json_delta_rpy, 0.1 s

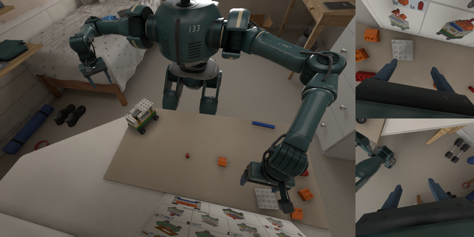R 259 -390 131, 0 0 -100, 77 -63 0, 69. L 528 390 74, 0 0 -100, 7 -100 0, 88. Base. Camera 744 225 653, -56 -25 -79, -32 95 -7

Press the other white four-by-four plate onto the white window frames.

{"left": {"position": {"x": 4.3, "y": 11.4, "z": -3.5}, "rotation": {"roll": 0.1, "pitch": -0.2, "yaw": 2.6}}}
